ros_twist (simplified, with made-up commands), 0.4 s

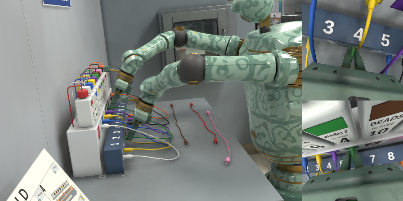R 705 -152 143, 51 7 -86, 1 -100 -8, 12. L 635 -32 47, 49 -1 -87, -2 -100 0, 12. Base. Camera 561 1211 504, -2 -97 -25, -99 4 -9

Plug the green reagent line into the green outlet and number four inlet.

right_twist: {linear: {x: -0.005, y: -0.001, z: 0.000}, angular: {x: 0.01, y: 0.03, z: -0.01}}
right_gripper: {position: 0.026}
left_twist: {linear: {x: -0.004, y: -0.001, z: 0.000}, angular: {x: 0.01, y: 0.02, z: 0.00}}
left_gripper: {position: 0.026}
cmd_vel: {linear: {x: 0.000, y: 0.000}, angular: {z: 0.000}}
